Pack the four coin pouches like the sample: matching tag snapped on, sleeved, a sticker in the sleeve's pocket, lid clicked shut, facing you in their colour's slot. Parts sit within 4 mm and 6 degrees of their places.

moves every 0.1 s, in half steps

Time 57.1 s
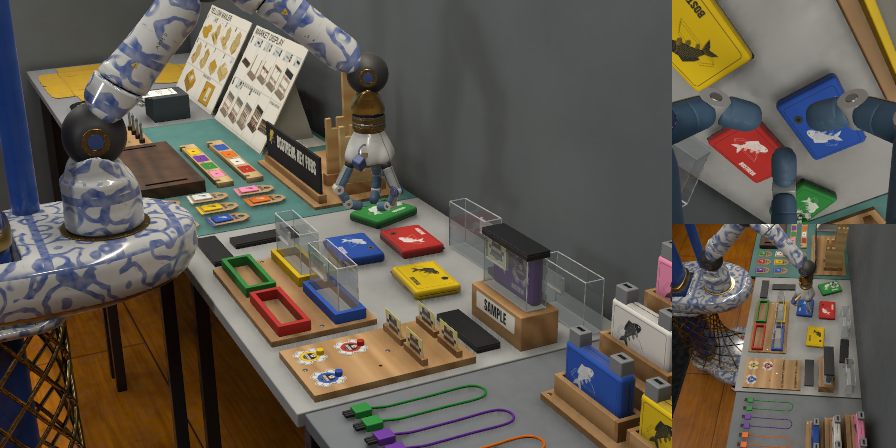C521 R507662694500600500427500569033t500475632i521512632m479512633e439554694

R489488378498506500500
R487492378500508500500
R487494378500508500500
R489498378500508500500
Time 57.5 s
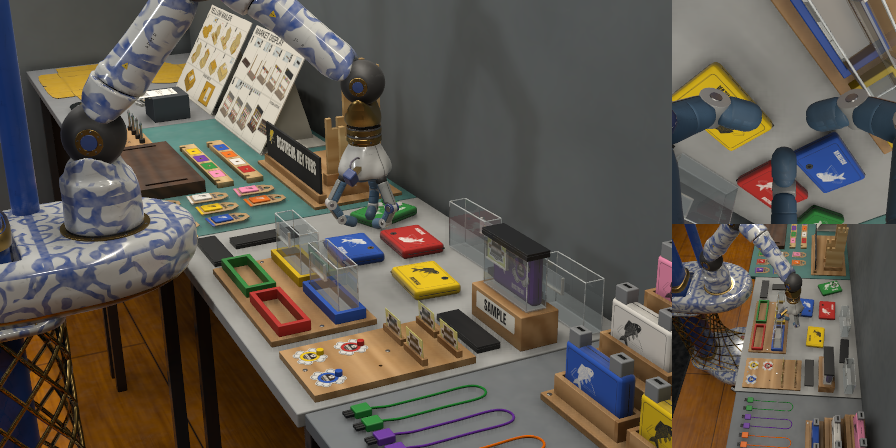C521 R505660670500600500431500572033t500475632i521512632m479512633e438552682

R489502378498508502500
R487510378498506502500e516516456
R489516380500506500500
R489530382500506500500
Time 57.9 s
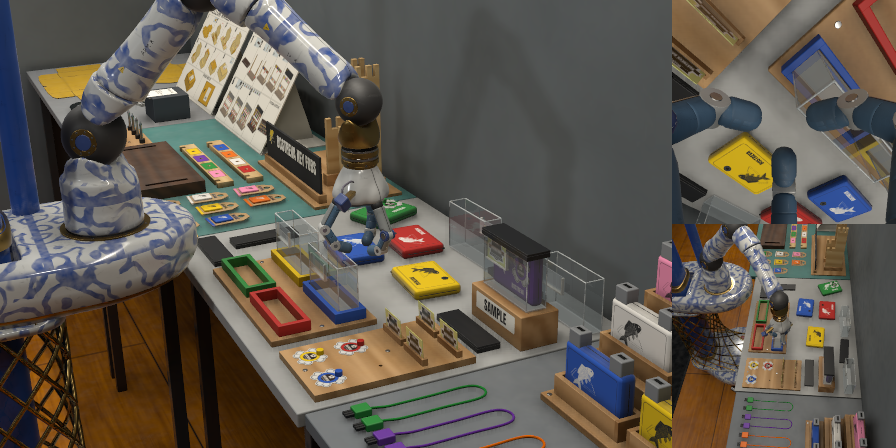C521 R502662643500600500435500576033t500475632i521512632m479512633e441556671

R489546390498506500500e515534426
R492566417498506500500e512538419
R495582448e514542431
R498576477498502498500e514538456
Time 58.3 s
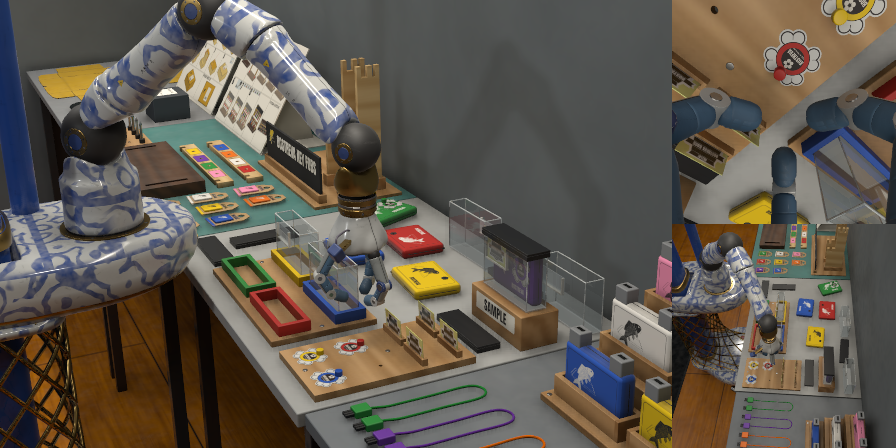C521 R500676620499600500438499578033t500475632i521512632m479512633e445565655

R499558496e509528471
R500532502
hold
hold
